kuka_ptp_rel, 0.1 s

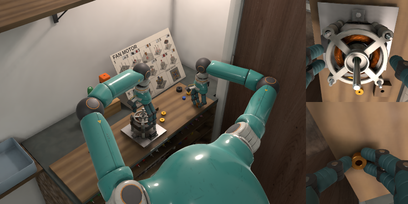R joints 74 91 -40 100 93 -91 37, 500 -412 37, 3 0 -100, 99 -13 3, 13, tips 0 -15 145, 12 13 147, -12 16 147. L joints 138 28 -90 73 -67 86 84, 506 -83 120, 0 1 -100, 98 20 0, 89, tips 0 54 146, 12 -52 147, -12 -52 147. Torso joints 369. Base. Camera -371 440 1046, 64 -42 -64, -56 -83 -1

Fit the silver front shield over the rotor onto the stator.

R: GRIP(0.0)
L: PTP_REL {A1 0.50, A2 0.39, A3 0.37, A4 -0.15, A5 0.35, A6 0.75, A7 -0.50}
L: GRIP(77.5)
L: SET_thumb({thumb_x 0.0, thumb_y -7.1, thumb_z 0.0})
L: SET_index({index_x 0.0, index_y 5.7, index_z 0.0})
L: SET_middle({middle_x 0.0, middle_y 6.2, middle_z 0.0})
